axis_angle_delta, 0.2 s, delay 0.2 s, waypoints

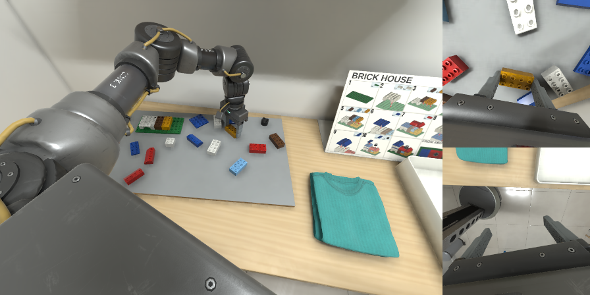R 312 -409 284, 0 0 -100, 61 -79 0, 110. L 614 297 32, 0 0 -100, 32 95 0, 62. Base. Head 32 51. Camera 115 40 605, 53 33 -78, 53 -85 0

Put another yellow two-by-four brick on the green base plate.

right position: 0.0 0.0 0.0
left position: -1.0 2.4 3.2; rotation: 0.13 0.53 -0.84 0.7; gripper: 5.2
base: 0.0 0.0 0.0
